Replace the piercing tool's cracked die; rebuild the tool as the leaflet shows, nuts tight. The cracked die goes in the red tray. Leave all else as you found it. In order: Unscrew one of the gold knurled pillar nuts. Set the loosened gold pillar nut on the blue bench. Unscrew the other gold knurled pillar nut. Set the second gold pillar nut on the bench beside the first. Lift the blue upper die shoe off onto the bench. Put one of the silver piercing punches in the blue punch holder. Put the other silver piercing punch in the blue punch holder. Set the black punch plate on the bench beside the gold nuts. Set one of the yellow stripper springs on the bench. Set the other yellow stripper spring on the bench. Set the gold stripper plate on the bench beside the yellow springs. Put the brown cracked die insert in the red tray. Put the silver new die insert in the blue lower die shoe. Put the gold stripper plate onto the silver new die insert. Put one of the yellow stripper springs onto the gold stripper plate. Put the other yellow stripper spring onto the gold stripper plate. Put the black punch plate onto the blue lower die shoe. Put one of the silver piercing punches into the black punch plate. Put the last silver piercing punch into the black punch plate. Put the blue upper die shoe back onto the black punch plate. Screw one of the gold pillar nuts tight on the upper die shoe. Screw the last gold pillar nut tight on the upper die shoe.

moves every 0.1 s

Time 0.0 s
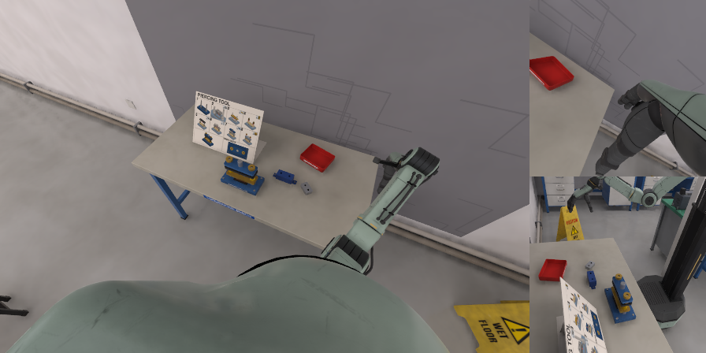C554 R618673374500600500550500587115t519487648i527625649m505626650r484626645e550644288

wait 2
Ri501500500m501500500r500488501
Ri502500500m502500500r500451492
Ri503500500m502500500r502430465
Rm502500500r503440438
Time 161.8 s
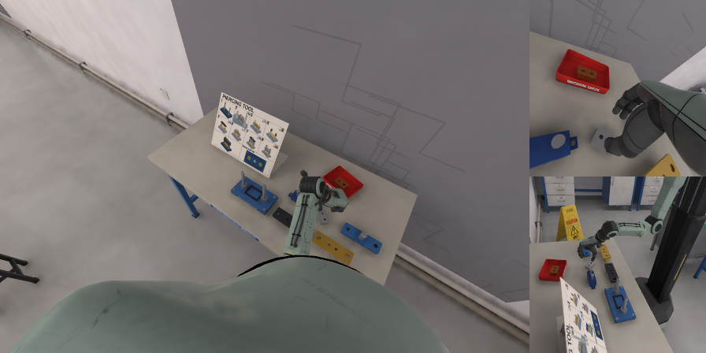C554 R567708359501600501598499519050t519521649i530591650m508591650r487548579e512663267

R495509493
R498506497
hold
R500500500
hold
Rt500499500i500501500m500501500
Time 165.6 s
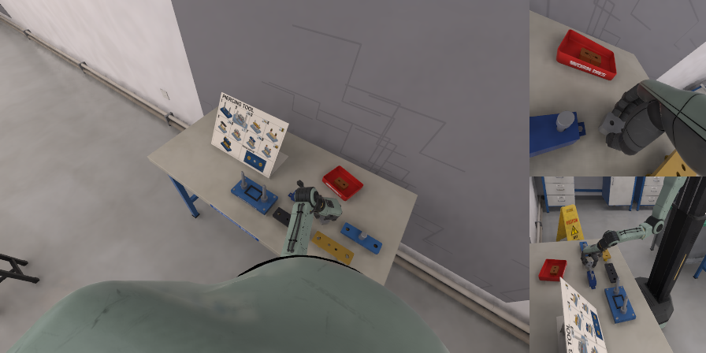C554 R566722357500600500599500517034t520530648i530583650m508583650r487550570e511664265

R498479501500499500500r500501497
R496468503500497500500
R488463507500494500500
R479463513500492500500r500502499
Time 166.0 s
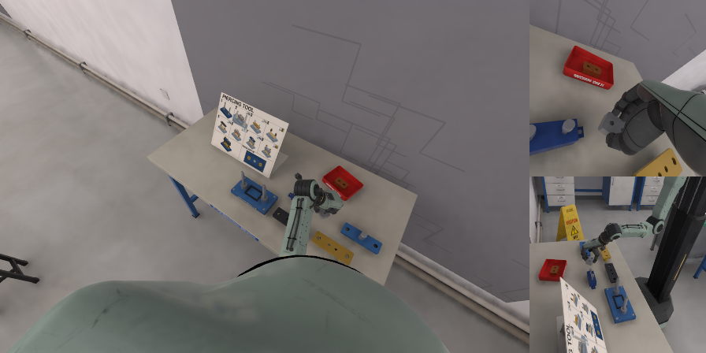C554 R562708359501600500597499523034t520530648i530582650m508583650r487550568e510664266

R470469519499491500500
R463475523499489501500
R458482525500488501500
R457487526500488500500
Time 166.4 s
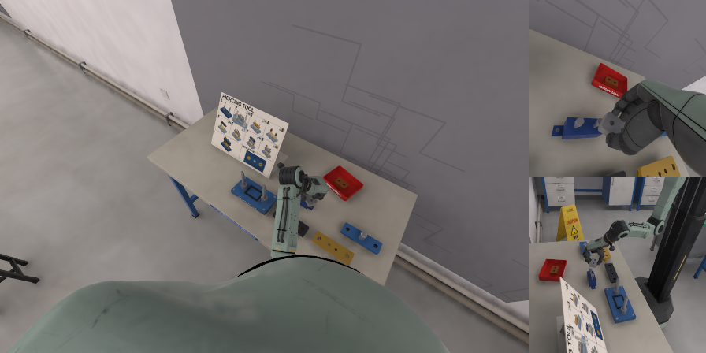C554 R545699370501600500592500539034t520530648i530582650m508582650r487552567e508663270

R457492527500488500500
R457495527500488501500
R459497525500490501500
R462500523500491501500
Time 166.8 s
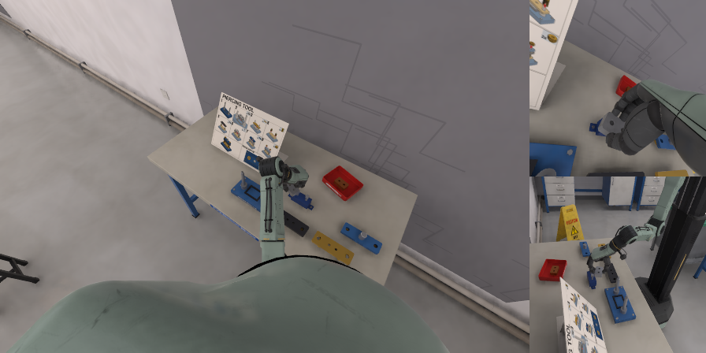C554 R527697381501600499584500554034t520530648i531582650m508582650r487552567e504661277

R468504519501493501500
R477509514501495501500
R486510508
R494509503500498500500
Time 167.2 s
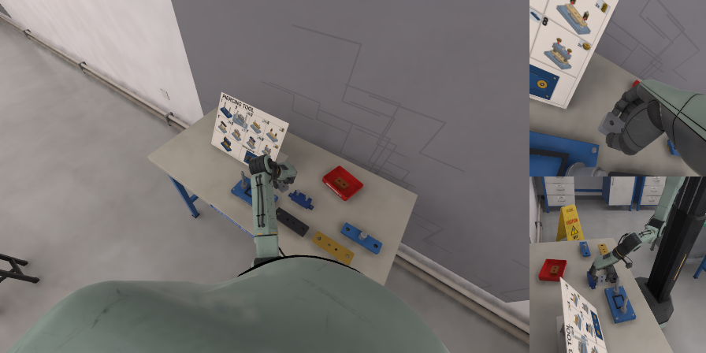C554 R518701387500600500580500559034t520530648i531582650m508582650r487552567e502659281

R499506500
hold
hold
Rt502530490
hold
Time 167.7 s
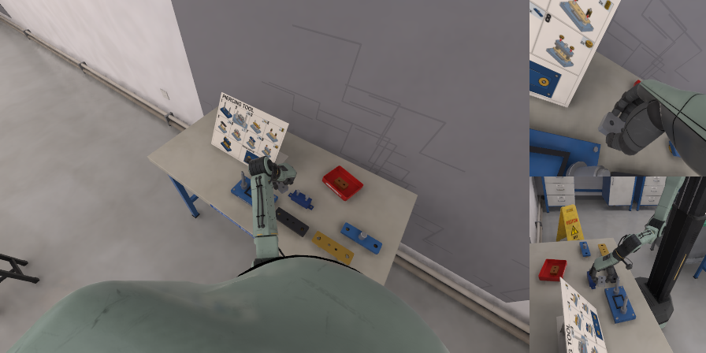C554 R518703387500600500580500560034t520530648i531582650m508582650r487552567e502659281

B495500496
B484500488
B471501476
R499496496501500500500 B461502464
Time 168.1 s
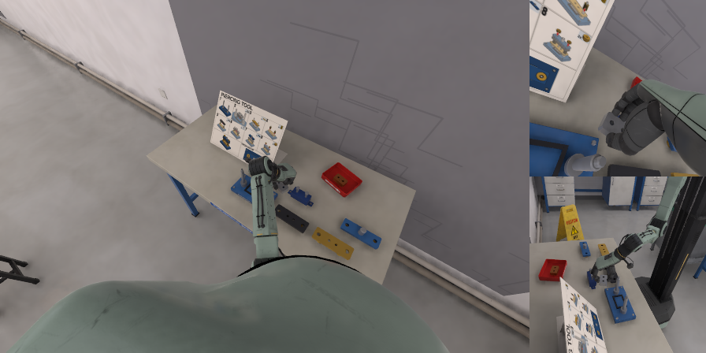C554 R517703386500600499580500560034t520530648i531583650m508583650r487552567e501659279

B454502459
B450502458
B451503459
R500499501 B457502464
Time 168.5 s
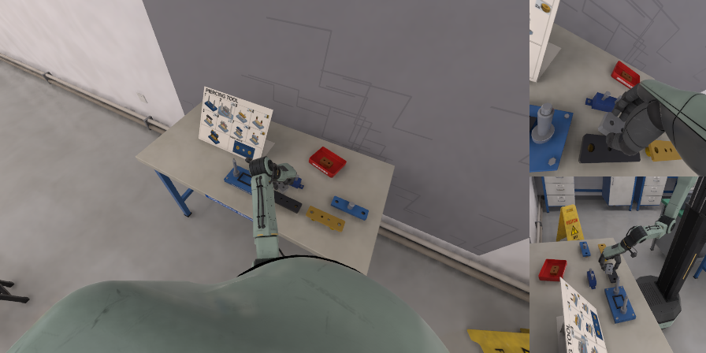C554 R518703387500600500580500560034t519530648i531583650m508583650r487552567e502659281

B467502474
B480501483
R500500502
R500501503
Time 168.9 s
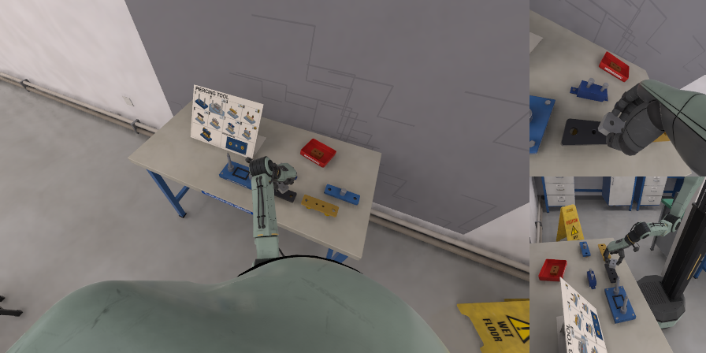C554 R518702388500600500580500560034t519530648i531583650m508583650r487552567e502659282

hold
hold
hold
hold
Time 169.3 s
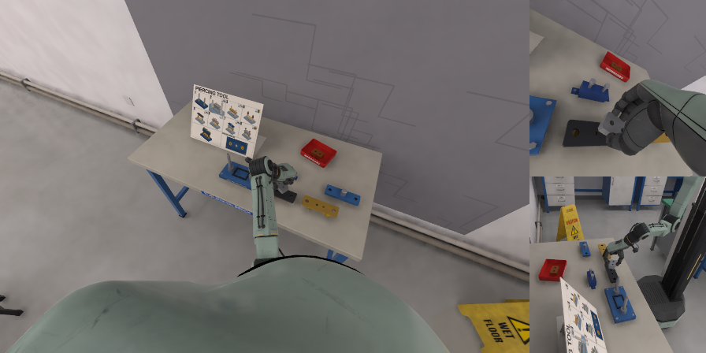C554 R518703387500600500580500560034t519530648i531583650m508583650r487552567e502659281

hold
hold
hold
hold
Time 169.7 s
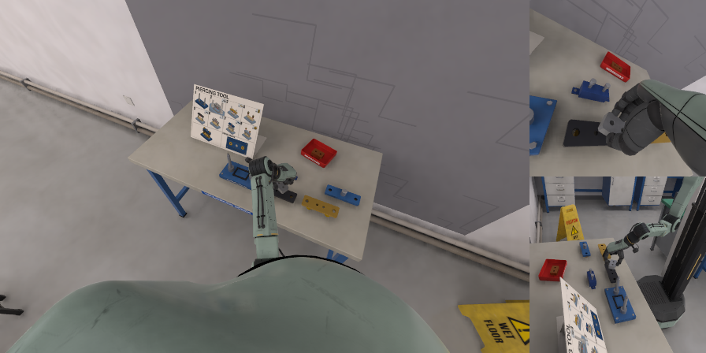C554 R518703387500600500580500560034t519530648i531583650m508583650r487552567e502659280

R500490499
R500482500500499500500
R499475501500498500500
R497470501500497500500
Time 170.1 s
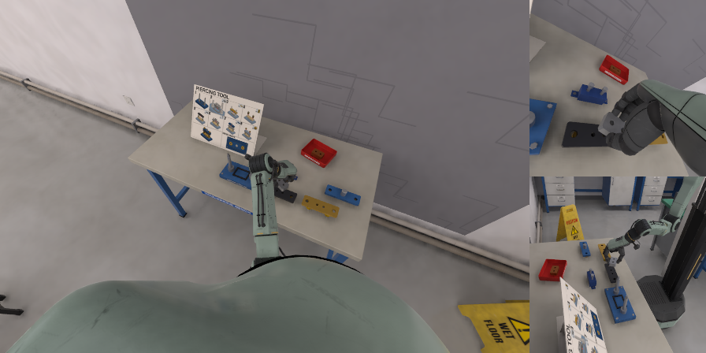C554 R518698387500600500579500561034t519530648i531583650m508583650r487552567e502659281

R494461503500497500500
R491453505500496500500
R485451509500494500500
R479455513499494500500
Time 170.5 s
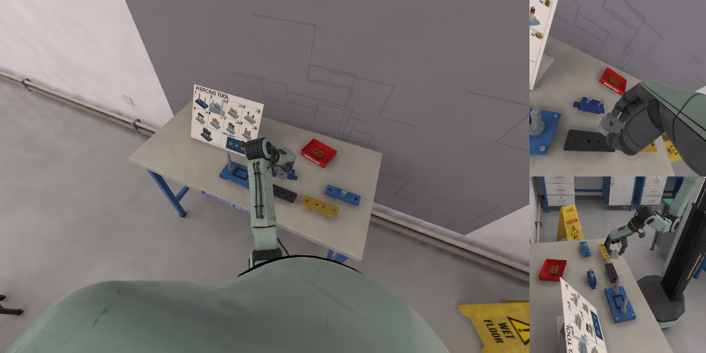C554 R514680389500600501576499566034t519530648i531583650m508583650r487552567e500656288

R471462517499494500500
R465469521500493500500
R460479523500492500500
R457488525500492500500
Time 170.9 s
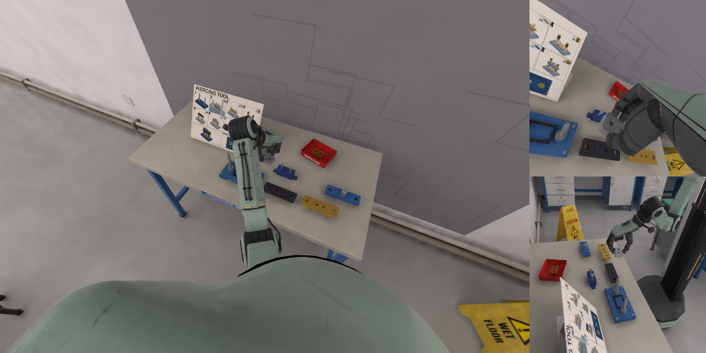C554 R499664399500600500567500574034t519530648i531583650m508583650r487552567e494649299

R457499525500493500500
R458508525500493501500
R462520522500493501500
R468530519501493501500
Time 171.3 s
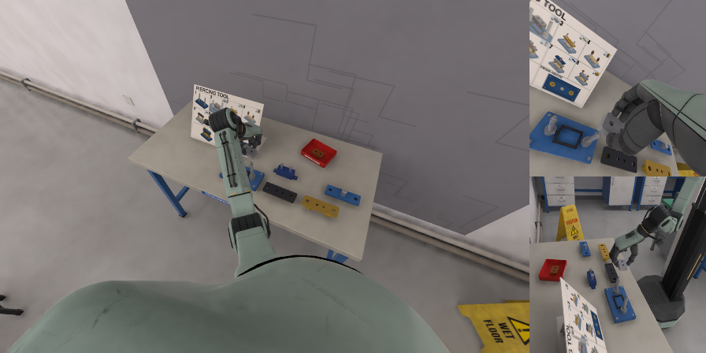C554 R480668410501600499559501581034t519530648i531583650m508583650r487552567e487643306

R474539515501493501500
R481544511501493500500
R487547508502494500500
R491548505502494501500
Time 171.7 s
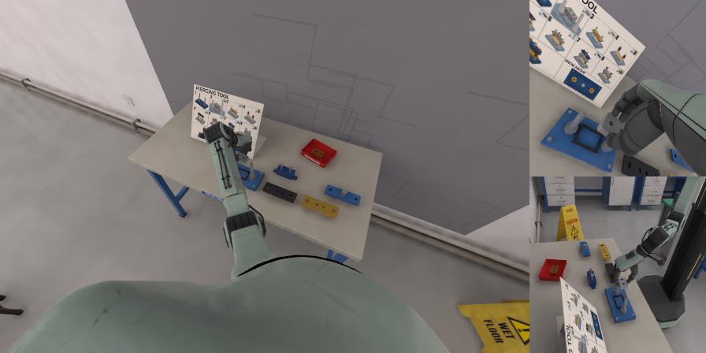C554 R471687416501600499550500587034t519530648i531583650m508583650r487552567e484642306

R495545503501495501500
R498541501501497501500
R500534500501498501500
R501528500501498501500
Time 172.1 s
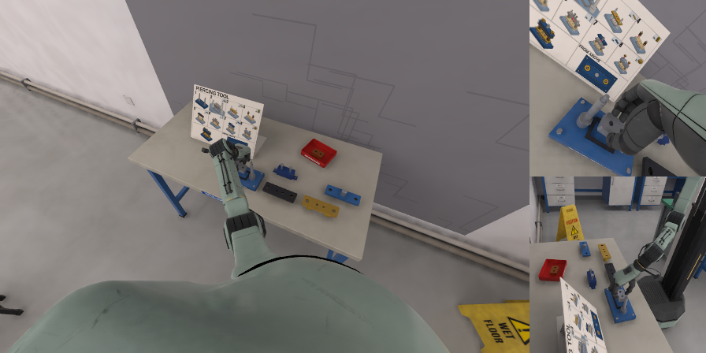C554 R469706417500600499545501590034t519530648i531583650m508583650r487552567e485642306

R501520500
R501512499
R501504499
hold
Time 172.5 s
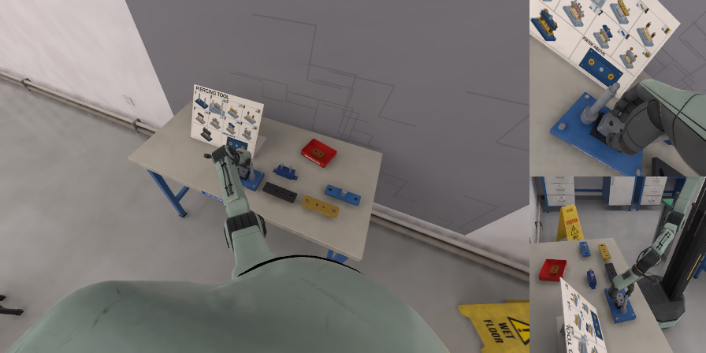C554 R469712417500600500544500590034t519530648i531583650m508583650r487552567e485642306

hold
hold
hold
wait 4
R499499500500500498500
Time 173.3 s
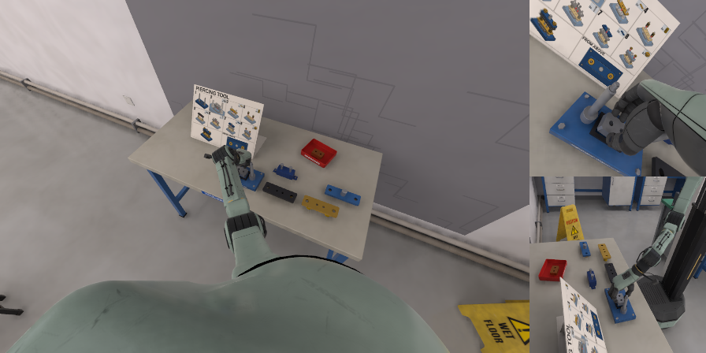C554 R469713417500600500544500590034t519530648i531583650m508583650r487552567e485643306

R499499500500500496500
R499498500501499494500
R499498500501499493500
R499498499500500493500
